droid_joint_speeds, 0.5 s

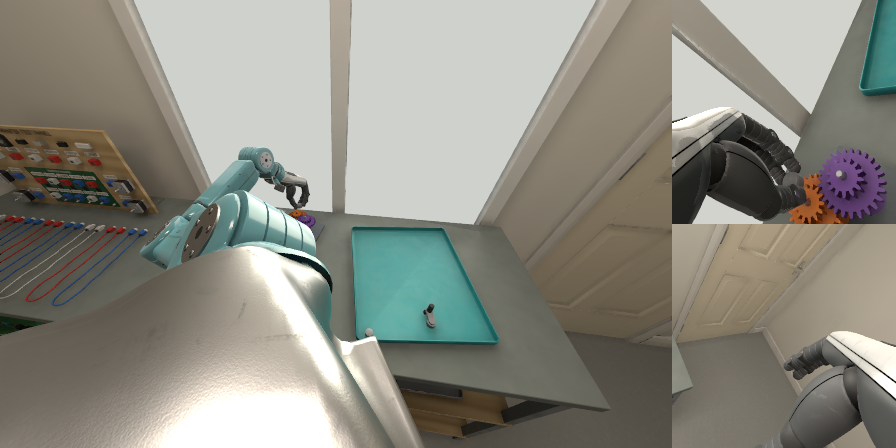R joints 120 26 -61 98 80 -114 66, 459 -111 506, 0 0 -100, 100 0 0, 96, tips 15 -12 123, 21 106 124, 4 106 125. L joints -41 38 75 94 69 -69 -18, 170 707 119, 0 0 -100, -86 -51 0, 11, tips 15 -35 124, 24 -61 125, 6 -60 125. Torso joints 315. Base. Head 71 42. Camera 92 79 578, 24 71 -66, 95 -32 0

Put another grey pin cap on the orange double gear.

[0.00, 0.00, 0.00, 0.00, 0.00, 0.00, 0.00, 0.00, 0.000, 0.000, 0.000, 0.000, 0.000, 0.000, 0.000, 0.000, 0.000, 0.02, -0.03, -0.02, -0.05, 0.00, 0.05, -0.05, 1.00, 0.000, 0.000, 0.000, 0.000, 0.000, 0.000, 0.000, 0.000, 0.000, 0.000, 0.000, 0.000, 0.000, 0.00, 0.00]
